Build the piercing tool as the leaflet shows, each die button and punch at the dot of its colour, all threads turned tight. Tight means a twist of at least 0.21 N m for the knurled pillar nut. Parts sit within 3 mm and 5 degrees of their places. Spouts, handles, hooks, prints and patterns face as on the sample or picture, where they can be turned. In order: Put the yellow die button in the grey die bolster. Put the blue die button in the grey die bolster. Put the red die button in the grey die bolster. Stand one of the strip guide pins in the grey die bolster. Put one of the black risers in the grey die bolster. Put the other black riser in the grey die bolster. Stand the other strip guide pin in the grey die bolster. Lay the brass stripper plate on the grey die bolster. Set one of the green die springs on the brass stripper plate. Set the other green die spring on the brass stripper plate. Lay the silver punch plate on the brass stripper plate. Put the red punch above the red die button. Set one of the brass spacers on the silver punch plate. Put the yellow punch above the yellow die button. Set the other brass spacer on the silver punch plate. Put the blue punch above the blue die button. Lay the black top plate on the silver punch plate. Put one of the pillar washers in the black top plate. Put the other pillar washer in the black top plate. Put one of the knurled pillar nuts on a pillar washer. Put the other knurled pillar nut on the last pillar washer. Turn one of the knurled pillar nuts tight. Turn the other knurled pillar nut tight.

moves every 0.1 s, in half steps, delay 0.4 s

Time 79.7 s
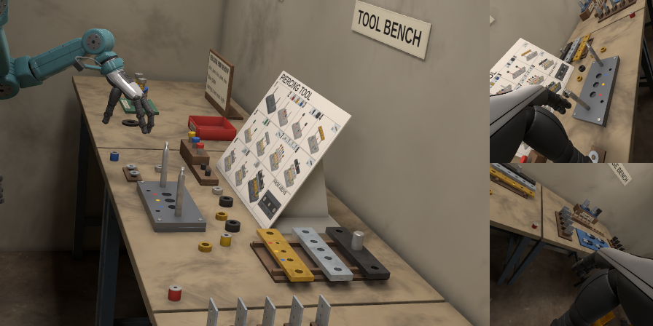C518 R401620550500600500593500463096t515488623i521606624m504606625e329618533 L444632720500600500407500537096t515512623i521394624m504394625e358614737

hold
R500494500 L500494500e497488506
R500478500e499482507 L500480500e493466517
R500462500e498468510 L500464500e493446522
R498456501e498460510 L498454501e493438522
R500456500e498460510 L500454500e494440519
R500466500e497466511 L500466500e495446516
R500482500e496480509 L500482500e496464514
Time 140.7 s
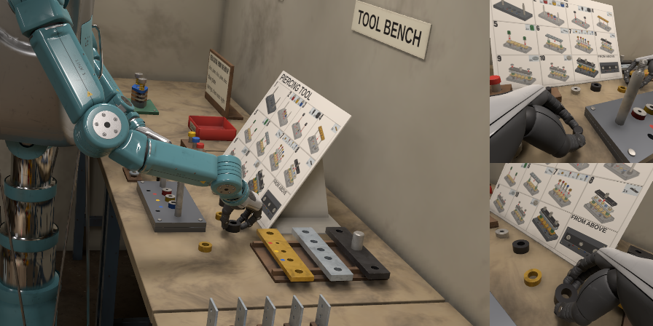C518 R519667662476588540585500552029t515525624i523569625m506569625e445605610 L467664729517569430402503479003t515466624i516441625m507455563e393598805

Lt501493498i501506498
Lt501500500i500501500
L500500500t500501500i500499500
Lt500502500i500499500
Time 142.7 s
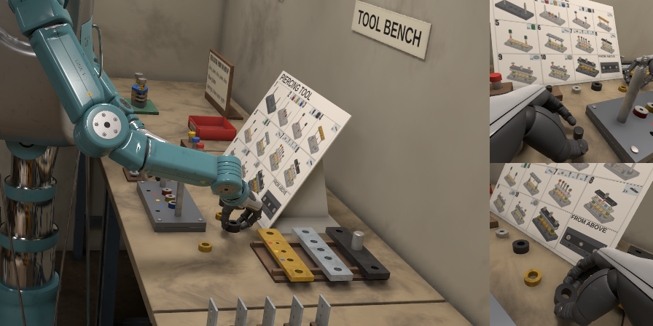C518 R519667662476588540585500552029t515525624i523569625m506569625e445605610 L467665730517569430402503479016t515475624i515431625m507456574e392599804

L504482498530514500500
L501484497532516501500
L501482497534518500500
L502482495534518500500e550482505
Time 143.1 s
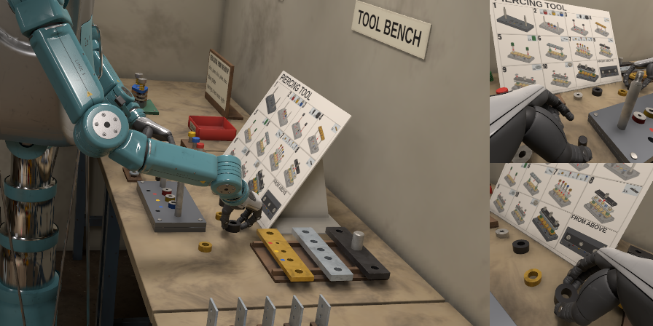C518 R519667662476589540585500552029t515525624i523569625m506569625e445605610 L466658732516573434402505482036t515488624i515418625m507456574e394593810

L502482495535518502500e547488500
L502482495535518502500e540494495
L500482496534518500500e538500491
L502482495534518500500e538504487
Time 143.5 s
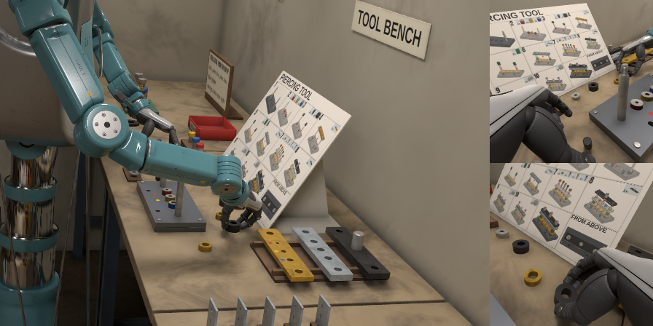C518 R519667662476589540585500552029t515525624i523569625m506569625e445605610 L466654732508587452400507495047t515496624i515411625m507456574e404588813

L501482493532518501500e538506482
L501482493530516502500
Rt501513497i499493498m500496499 L502486495528514501500
Rt501514497i499492498 L503490496521510500500
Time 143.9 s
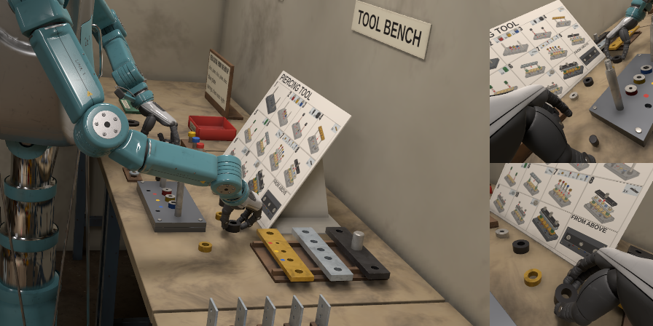C518 R519667662476588540585500552029t515525624i523569625m506569625e445605610 L466651732503597475401505510047t515496624i515411625m507456574e414587813

L502496499511506499500
L500498500504502500500
L500500500
hold
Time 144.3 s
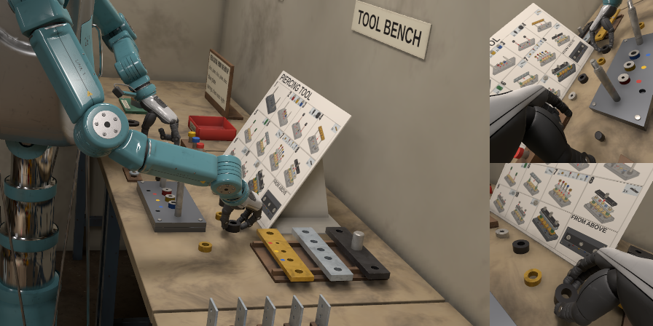C518 R519667662476588540585500552029t515525624i523569625m506569625e445605610 L466648731500600497402501522047t515496624i515411625m507456574e421588809

hold
hold
hold
Lt500502500i501497500m499501504
Lt500507501i504492501m498495523
